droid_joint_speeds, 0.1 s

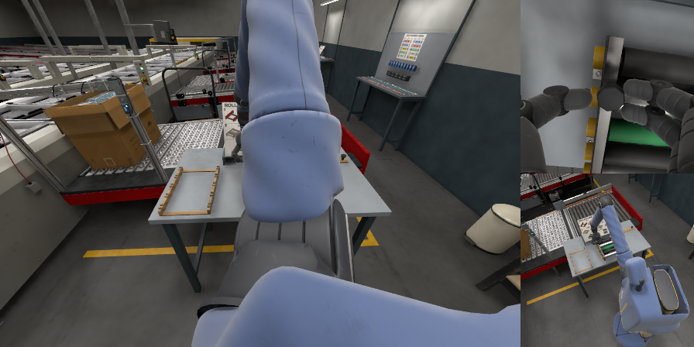R joints -18 138 -54 106 -9 29 -92, 372 -883 98, -1 0 -100, -92 -39 1, 33, tips 0 -28 159, 15 27 160, -15 27 160. Torso joints 673. Base. Head -74 37. Camera 77 -93 653, 22 -77 -60, -96 -28 0

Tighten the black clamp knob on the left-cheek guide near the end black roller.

[-0.35, 0.19, -0.17, 0.01, 0.60, 0.01, -1.73, 0.79, 0.000, 0.000, 0.000, 0.000, 0.000, 0.000, 0.000, 0.000, 0.000, 0.000, 0.000, 0.000, 0.00, 0.00, 0.00]
